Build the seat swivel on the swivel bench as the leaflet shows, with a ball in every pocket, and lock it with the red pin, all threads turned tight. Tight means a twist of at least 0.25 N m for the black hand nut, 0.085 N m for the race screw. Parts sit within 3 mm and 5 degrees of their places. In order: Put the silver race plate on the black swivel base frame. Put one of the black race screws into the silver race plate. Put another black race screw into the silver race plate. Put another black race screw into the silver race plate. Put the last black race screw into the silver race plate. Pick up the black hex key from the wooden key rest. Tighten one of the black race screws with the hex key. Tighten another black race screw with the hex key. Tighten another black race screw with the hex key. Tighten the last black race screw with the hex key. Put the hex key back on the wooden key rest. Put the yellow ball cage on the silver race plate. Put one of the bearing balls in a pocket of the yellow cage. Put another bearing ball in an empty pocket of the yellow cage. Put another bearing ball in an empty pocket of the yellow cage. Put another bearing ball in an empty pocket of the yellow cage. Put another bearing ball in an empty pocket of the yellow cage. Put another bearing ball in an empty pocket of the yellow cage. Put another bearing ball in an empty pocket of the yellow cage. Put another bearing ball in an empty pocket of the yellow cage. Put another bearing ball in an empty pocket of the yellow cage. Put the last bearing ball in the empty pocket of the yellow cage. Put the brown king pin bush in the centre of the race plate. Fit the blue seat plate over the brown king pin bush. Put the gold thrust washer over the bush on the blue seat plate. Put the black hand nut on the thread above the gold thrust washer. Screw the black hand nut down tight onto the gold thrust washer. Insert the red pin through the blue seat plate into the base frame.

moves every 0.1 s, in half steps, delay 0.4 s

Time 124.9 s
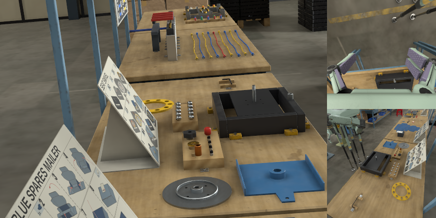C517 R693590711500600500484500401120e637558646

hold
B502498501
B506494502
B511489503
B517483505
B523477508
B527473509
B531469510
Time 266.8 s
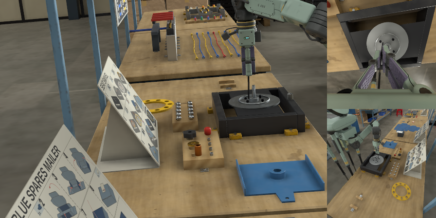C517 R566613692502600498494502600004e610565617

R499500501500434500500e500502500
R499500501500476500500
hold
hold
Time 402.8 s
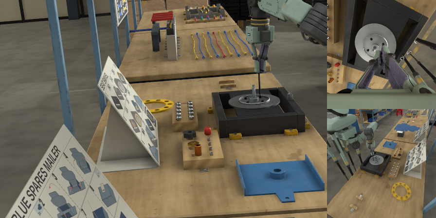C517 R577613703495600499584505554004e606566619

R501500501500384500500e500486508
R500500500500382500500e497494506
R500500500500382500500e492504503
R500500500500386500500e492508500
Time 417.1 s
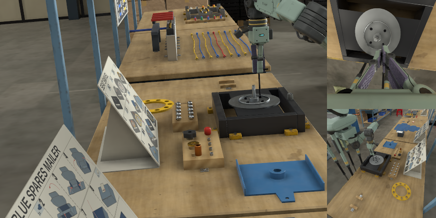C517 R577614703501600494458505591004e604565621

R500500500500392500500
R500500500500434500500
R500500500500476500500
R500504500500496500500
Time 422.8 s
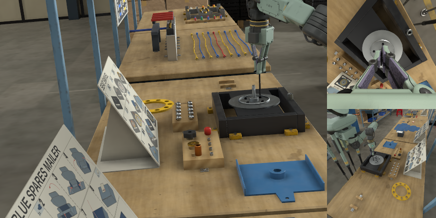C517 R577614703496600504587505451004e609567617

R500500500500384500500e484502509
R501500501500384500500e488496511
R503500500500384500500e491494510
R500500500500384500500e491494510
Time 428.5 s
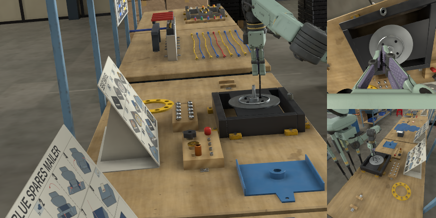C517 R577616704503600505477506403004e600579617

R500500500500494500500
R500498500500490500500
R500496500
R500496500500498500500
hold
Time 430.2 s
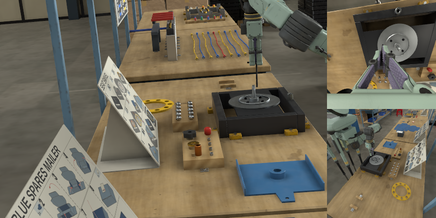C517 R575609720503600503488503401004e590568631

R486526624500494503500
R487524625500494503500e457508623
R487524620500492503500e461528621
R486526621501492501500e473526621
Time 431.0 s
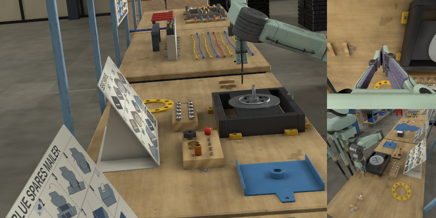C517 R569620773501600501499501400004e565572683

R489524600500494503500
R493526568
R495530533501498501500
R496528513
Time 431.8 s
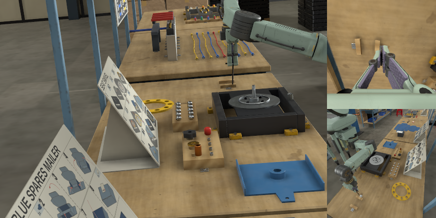C517 R565631809500600499507499400004e568579719

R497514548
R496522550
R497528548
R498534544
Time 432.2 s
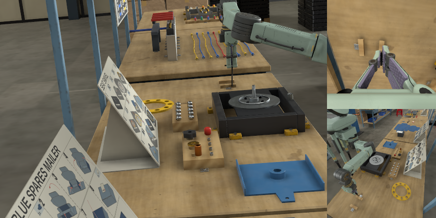C517 R565633815501600499506499400004e571581726

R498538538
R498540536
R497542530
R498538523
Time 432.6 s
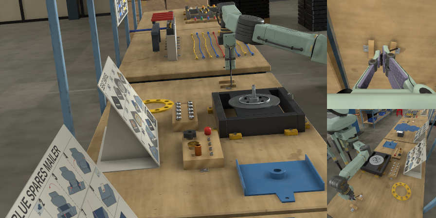C517 R564639825500600499507499400004e575585737

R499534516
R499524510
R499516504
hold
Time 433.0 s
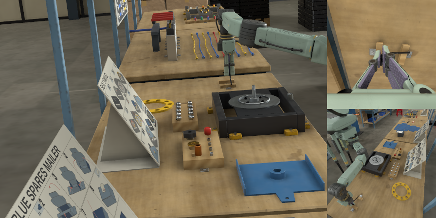C517 R564647832500600499506499400004e579590744

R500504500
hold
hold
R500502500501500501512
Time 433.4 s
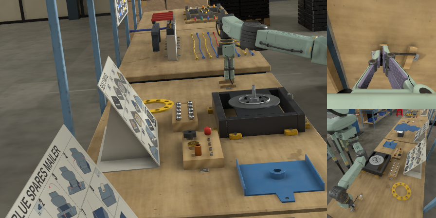C517 R564651833500600499506499400004e579592745

hold
hold
R500502500
hold
hold
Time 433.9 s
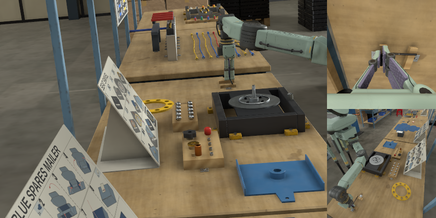C517 R564651833499600500506500400012e579592744

R500494500
R500478500
R488464489500484500536
R468458466500456500500
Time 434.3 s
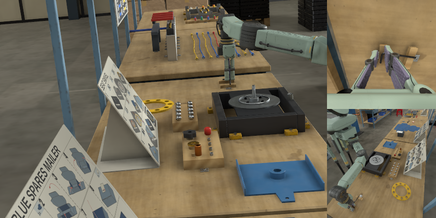C517 R564651833500600500506500400018e579592744

R447466442500430500500
R435482426501410499500
R429494420501402499500
R427498419499400499500
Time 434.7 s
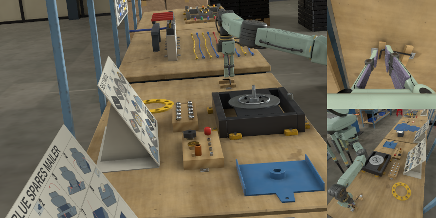C517 R561644830499600500521500402023e578589741

R429500420499398499500
R426498418500396500500
R424498416500396500500
R426498418499396499500
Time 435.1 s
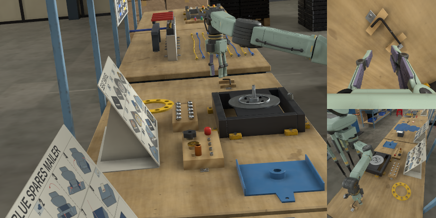C517 R546642813500600500580500440054e569585726

R426500418499396499500
R427498419500398500500
R426498418499396501500
R427498419499398501500e496486462
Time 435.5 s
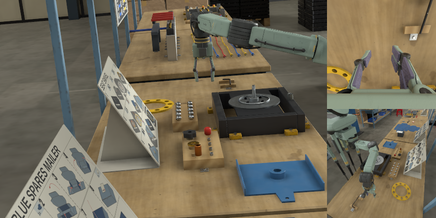C517 R530642795500600500599500514054e564583712

R426498418500398500500
R427498419500398500500
R426498418500396500500
R427498419499400501500
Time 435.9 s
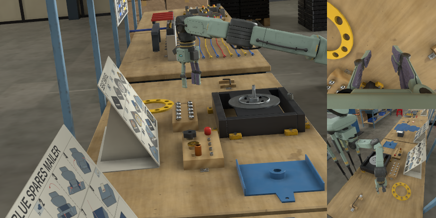C517 R514641778500600500561500579054e563581702

R429498420499400501500
R434500427500406500500
R446506441500426500500
R470518465499456501500
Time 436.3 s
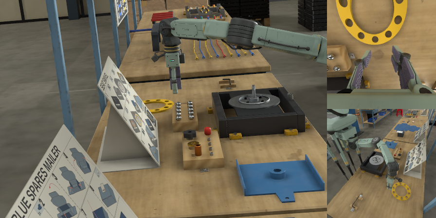C517 R498641760500600500488500599054e562581696

R488518487499480501500
R496510496
hold
hold
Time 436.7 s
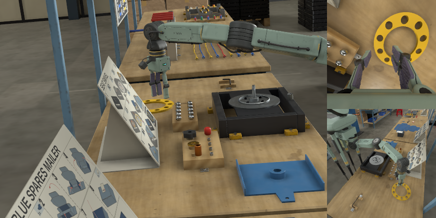C517 R486643747500600501437500578054e561584696

hold
hold
R507506501
R511516502
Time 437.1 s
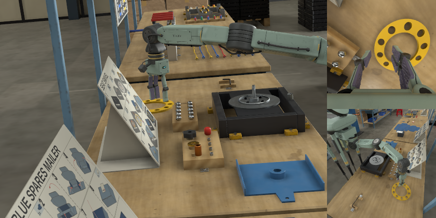C517 R486644747500600500436500577054e561585696

R510530501
R507544501
R504542501
R501528499
R499510499
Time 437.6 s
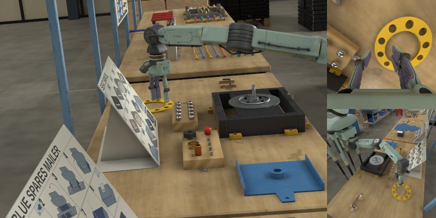C517 R487646747500600500436500577054e561585694

R500502500
hold
hold
R500500500500500500460
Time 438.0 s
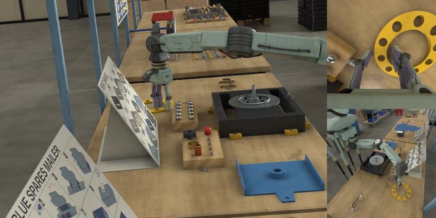C517 R488654747500600500436500577054e560588692

R500500500500500500460
R500500500500500500460
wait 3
R500500500500500500460
R500500500500500500460
R500500500500500500490
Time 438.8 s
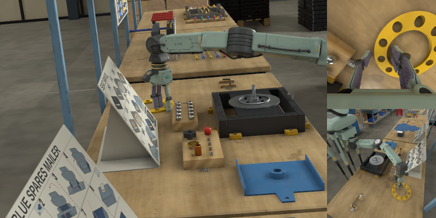C517 R488654747500600500436500577050e560588692

R500500500500500500490
R500500500500500500490
hold
R500498500
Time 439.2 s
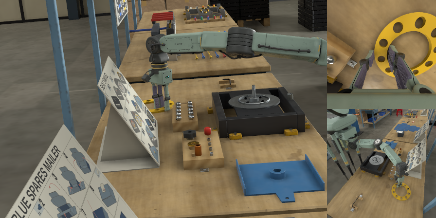C517 R488654747500600500436500577036e560588692

R500488500
R500472500
R504452498
R507440495500502500500
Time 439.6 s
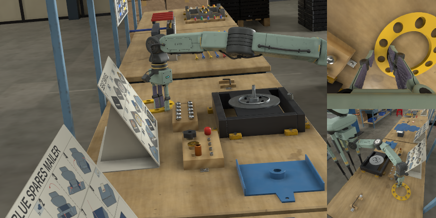C517 R488654747500600500436500577036e560588692

R513436488500506500500
R520438480500508500500
R535442470501512499500
R550448456501516499500
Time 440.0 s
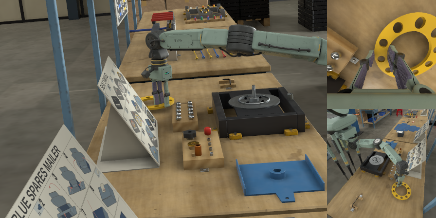C517 R489645746500600500437500577036e561583692

R572458438501524499500e522470391
R589466424500530497500e530490371
R595472418500532497500e535508371
R595474418500532497500e543508380
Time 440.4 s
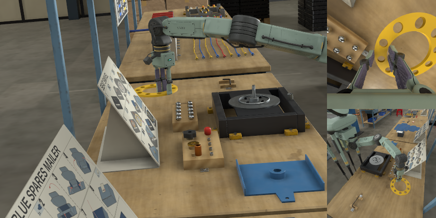C517 R495633742500600500442499582036e565573680

R596476417500532497500e553498389
R597476415500534497500e564492396
R595478418500534497500
R596478417500534497500
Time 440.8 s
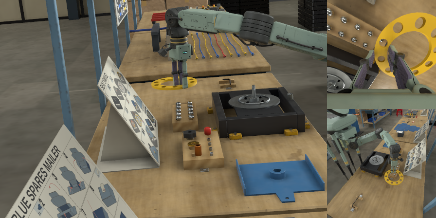C517 R516626723499600500464500593036e572572653

R599476417500532497500
R599478417500532497500
R595482418500532497500
R588488423500532497500e594514434
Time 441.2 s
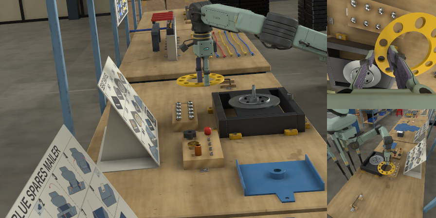C517 R534621707499600500486500599036e588571631

R576508436500526497500
R555528453500518497500
R535548470500512497500
R517556483501508499500
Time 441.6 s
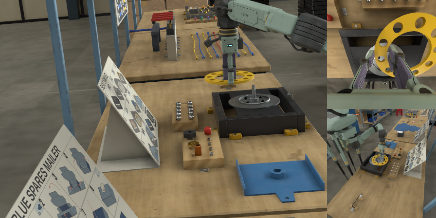C517 R555617690499600500510500599036e608573614

R508548494
R504534498
R500516500
hold
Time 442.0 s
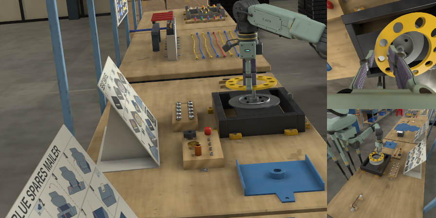C517 R566624680500600500523500597036e617580608

R500500500
hold
hold
hold
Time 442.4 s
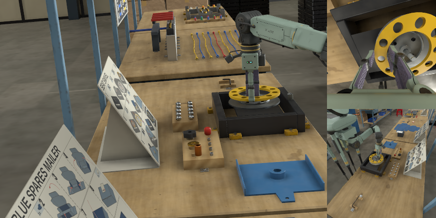C517 R566631680500600500524500597036e617583607

R500508500500498500500
R500516500
R500520500500498500500
R501518501
R501510501501498499500
R500502500500498500511
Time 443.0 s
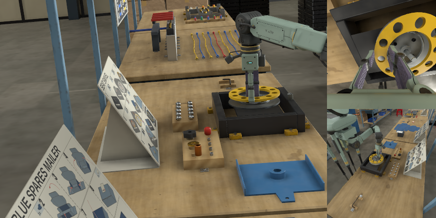C517 R566632680500600500523500597036e617583607

hold
hold
hold
R500498500
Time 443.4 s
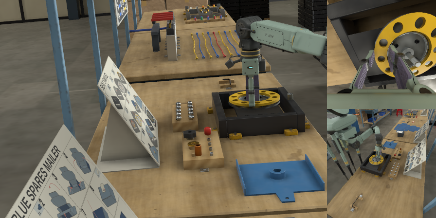C517 R566635680500600500522500598036e617584606

R500484500
R499462501
R496428510
R492408527
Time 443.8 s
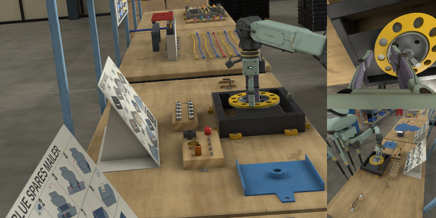C517 R566635680500600500521500598047e617584606

R480426565500502500500
R467454600
R461490613500502497500
R462510608501502499500
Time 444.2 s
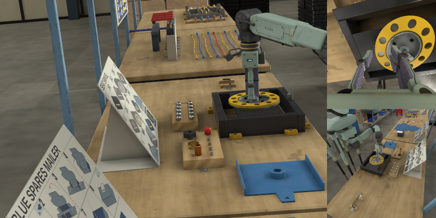C517 R566623682500600500521500598047e615577609

R473514581501502501500
R485508553
R491504525
hold
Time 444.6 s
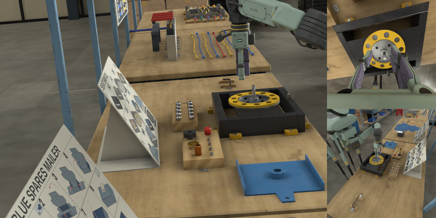C517 R559616702501600500523500597047e597567625

R500502500
hold
hold
B494506500
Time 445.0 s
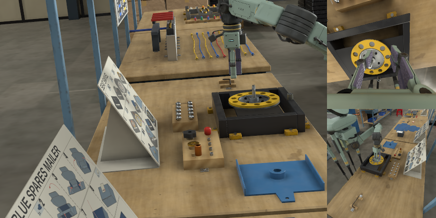C517 R556617712500600500523500597047e592566630

B485515500
B475524500
B471529500
B472528500
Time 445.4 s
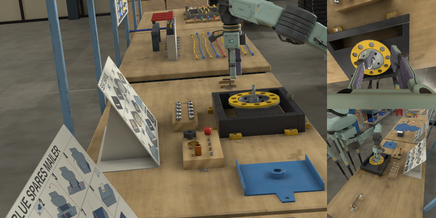C517 R556618712500600500523500597047e593566629

B479521500
B489511500
hold
hold
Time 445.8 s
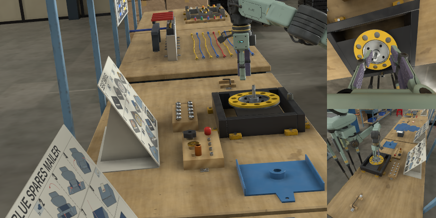C517 R568617700500600500523500597047e604566617

hold
hold
hold
hold
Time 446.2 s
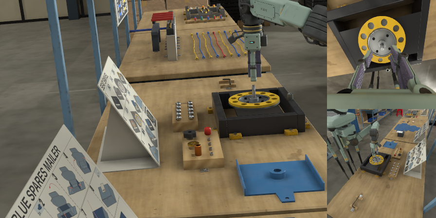C517 R570618697500600500523500597047e607566615

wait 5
R486504506500498500482e482518505
R471508514e464534516
R445518529500494500500e452530532
R424524540500490500500e448516553
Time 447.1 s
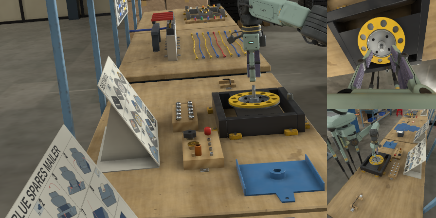C517 R570617697500600500523500597047e607566615

R409528548500490500500e446512564
R398532551499490501500e445516571
R394532553500488503500
R395532554500488503500
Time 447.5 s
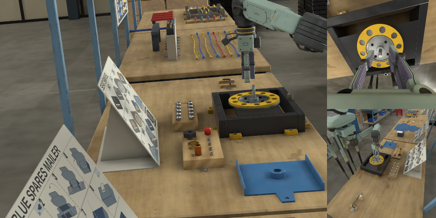C517 R562620701501600500520499598030e597572622

R395532554500488503500
R397530553500488503500
R402530549500488503500
R416528543500490503500e477516586
